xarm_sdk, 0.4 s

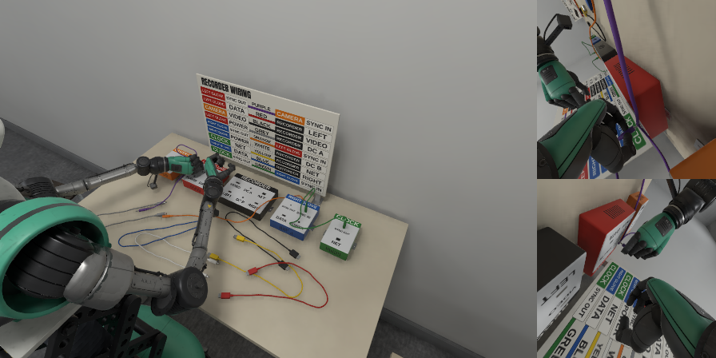R 655 -100 144, 99 -14 -7, 14 99 0, 10, tips 17 29 107, 18 65 108, 7 44 74, -10 40 66, -22 40 59. L 663 60 77, 98 0 -22, 2 99 10, 0, tips 19 -36 106, 19 -54 107, 7 -45 63, -10 -43 56, -22 -42 51. Base. Camera -30 -670 917, 61 36 -70, 49 -87 -1
right.set_servo_cartesian([654.5, -99.7, 144.2, 178.1, 85.8, 169.9])
right.set_gripper_position(87)
right.move_thumb(17.4, 29.4, 106.6)
right.move_index(17.5, 64.7, 107.7)
right.move_middle(6.6, 43.8, 74.2)
right.move_ring(-9.6, 40.5, 66.2)
right.move_little(-21.5, 39.6, 59.0)
left.set_servo_cartesian([662.8, 60.4, 77.1, 155.6, 76.2, 155.1])
left.set_gripper_position(0)
left.move_thumb(19.3, -36.1, 106.3)
left.move_index(18.9, -54.4, 107.5)
left.move_middle(6.6, -45.2, 62.5)
left.move_ring(-9.9, -43.3, 55.8)
left.move_little(-21.8, -41.6, 51.2)
base.move(0.0, 0.0, 0.0)

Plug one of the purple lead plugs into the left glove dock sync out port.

right.set_servo_cartesian([654.5, -100.1, 144.2, 176.6, 85.8, 168.4])
right.set_gripper_position(89)
right.move_thumb(17.3, 28.9, 106.4)
right.move_index(17.1, 64.7, 107.5)
right.move_middle(6.5, 43.8, 74.4)
right.move_ring(-9.6, 40.5, 66.3)
right.move_little(-21.1, 39.8, 58.4)
left.set_servo_cartesian([667.9, 39.7, 78.5, 155.5, 76.2, 155.0])
left.move_thumb(19.3, -46.1, 102.3)
left.move_index(21.9, -41.4, 97.5)
left.move_middle(6.6, -45.0, 62.7)
left.move_ring(-10.3, -42.8, 55.9)
left.move_little(-21.2, -41.0, 51.2)
